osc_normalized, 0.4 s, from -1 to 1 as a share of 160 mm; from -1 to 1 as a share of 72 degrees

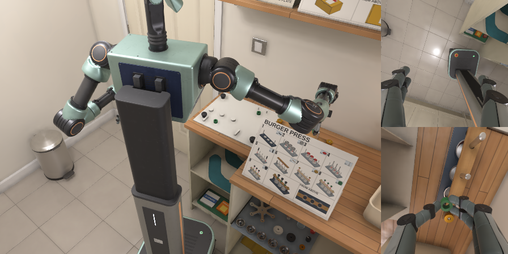R 391 -617 164, 3 -1 -100, 100 -4 3, 13, tips 0 -14 145, 12 16 146, -12 16 146. L 216 284 126, 0 0 -100, 0 -100 0, 126, tips 0 75 145, 12 -74 147, -12 -74 147. Base. Camera -861 -451 1203, 70 26 -66, 33 -94 -3

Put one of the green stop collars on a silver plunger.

[-0.006, -0.008, -0.003, 0.000, 0.000, 0.000, 0.99, 0.000, 0.000, 0.000, 0.000, 0.000, 0.000, 0.000, 0.000, 0.000, -0.006, -0.008, 0.004, 0.000, 0.000, 0.000, -1.00, 0.000, 0.000, 0.000, 0.000, 0.000, 0.000, 0.000, 0.000, 0.000, 0.000, 0.000, 0.000]
